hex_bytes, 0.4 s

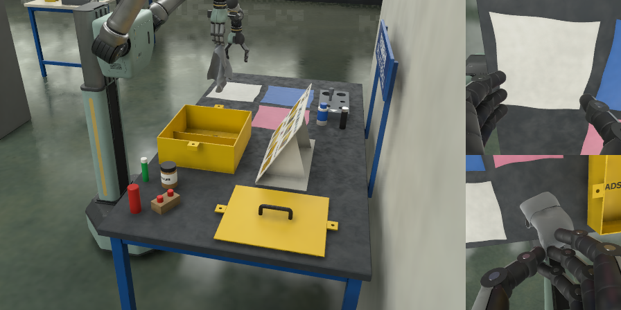R -55 542 2025, -1 100 0, -29 -1 -96, 0, tips 0 -6 144, 23 22 146, 0 11 147, -23 -3 145. L 25 729 2360, 0 100 0, 97 0 -26, 90, tips 0 55 145, 23 -53 147, 0 -53 147, -23 -53 146. Base. Camera 912, 0 49 87, 100 -1 0

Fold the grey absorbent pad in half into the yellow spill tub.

800800800800800800FFF8008008008008008008008008008008008006CA8117F87FD63D7E37708007687FF80089C80080089B8008008A27FC800800800
